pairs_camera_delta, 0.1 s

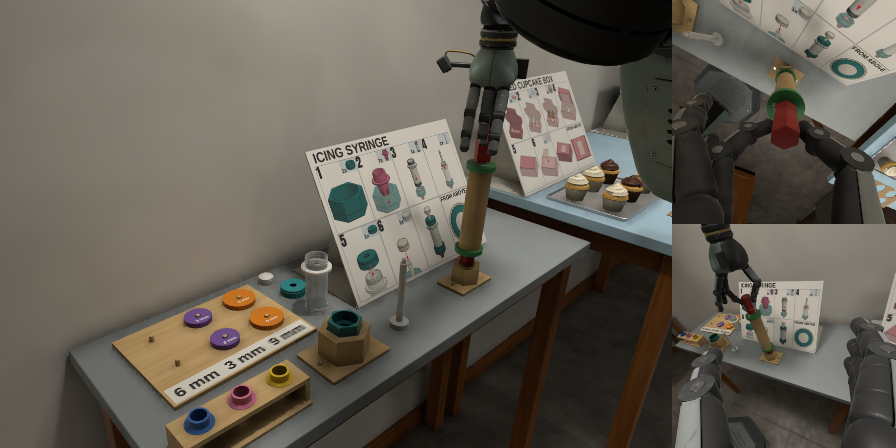R 572 -213 918, -89 11 43, 39 -28 88, 126, tips 0 -75 145, 23 74 147, 0 74 147, -23 74 147. L 264 -159 940, -2 91 41, 37 -38 85, 20, tips 0 21 144, 23 -78 145, 0 -17 146, -23 -78 145. Base. Camera 545, 2 -91 -41

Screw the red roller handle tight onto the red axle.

R: position x=+0 y=+0 z=+0 | L: position x=-1 y=-1 z=+1 rotation rx=-1.0 ry=+24.6 rz=+11.0 grip=-15 thumb thumb_x=+0 thumb_y=-13 thumb_z=-5 index index_x=+0 index_y=+0 index_z=+0 middle middle_x=+0 middle_y=+20 middle_z=-8 ring ring_x=+0 ring_y=+0 ring_z=+0 | base forward=+0 left=+0 turn_left=+0.0
